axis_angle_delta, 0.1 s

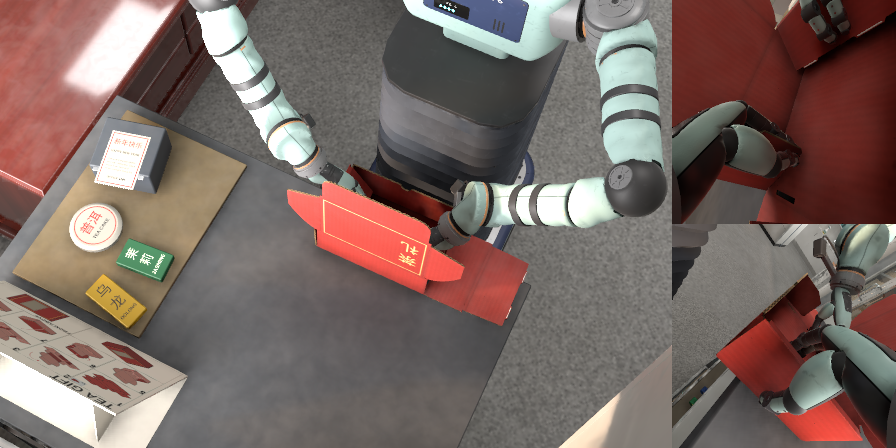R 416 -95 833, 9 10 -99, -2 100 9, 50, tips 13 17 104, 17 77 105, 3 82 105. L 465 76 815, 18 -4 -98, -73 67 -16, 0, tips 12 -35 104, 18 -43 106, 3 -44 105. Base. Camera 1112 246 2420, -37 -19 -91, -45 89 0

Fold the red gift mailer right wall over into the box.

right position: 0.1 -0.4 -0.4; rotation: -0.90 0.41 -0.13 0.2; gripper: 4.7; thumb: 0.0 0.2 0.0; index: 0.1 -0.2 0.0; middle: 0.0 0.0 0.0
left position: 0.0 0.1 -0.7; rotation: -0.40 0.88 -0.25 0.5; thumb: 0.8 -3.8 -2.6; index: -0.3 2.8 -1.8; middle: 0.1 1.5 -0.9
base: 0.0 0.0 0.0
